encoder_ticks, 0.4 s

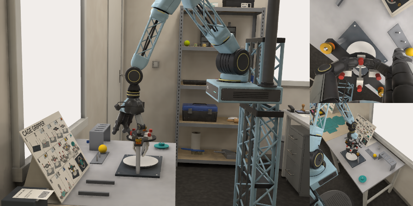R joints -35 42 -12 119 24 21 53, 571 237 166, 1 1 -100, 64 -77 0, 9, tips 0 -19 157, 30 101 174, 0 13 159, -30 101 174. Torso joints 651. Base. Camera 515 1873 574, -3 -99 -15, -100 2 3
1651,2521,1909,3401,2321,2286,2656,9,0,-19,157,30,101,174,0,13,159,-30,101,174,651,0,0,2048

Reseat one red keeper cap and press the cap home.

1646,2512,1903,3403,2318,2293,2660,0,0,-3,149,30,107,170,0,-10,143,-30,107,170,651,0,0,2048
